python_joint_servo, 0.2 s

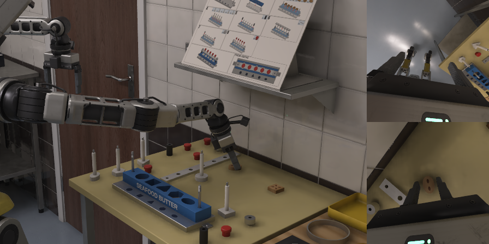R joints 72 52 -74 35 -114 66 47, 546 -623 21, 20 -34 -92, -87 -50 0, 42. L joints 118 5 -96 82 -62 90 -104, 401 -48 248, 0 0 -100, 0 -100 0, 110. Torso joints 435. Base. Camera -1106 -1205 757, 86 40 -32, 43 -90 0
right.servo_j([1.265, 0.908, -1.293, 0.609, -1.996, 1.148, 0.813])
right.gripper.move(0.042)
left.servo_j([2.054, 0.084, -1.675, 1.438, -1.086, 1.578, -1.809])
left.gripper.move(0.110)
torso.move(0.435)
base.move(0.000, 0.000, 0.000)

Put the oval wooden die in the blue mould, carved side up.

right.servo_j([1.264, 0.913, -1.293, 0.615, -1.996, 1.148, 0.814])
right.gripper.move(0.002)
